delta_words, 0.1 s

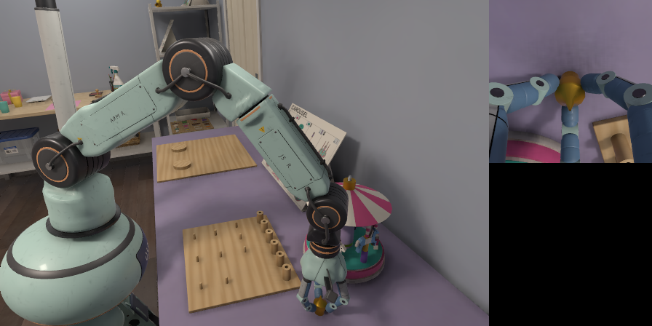R 137 585 503, -1 100 0, -83 -1 56, 25, tips 0 -21 146, 17 10 146, -18 10 146. Base. Camera 616, -2 42 91, 100 5 0

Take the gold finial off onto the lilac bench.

R right 0 close 15t500503499i497498499m503499499
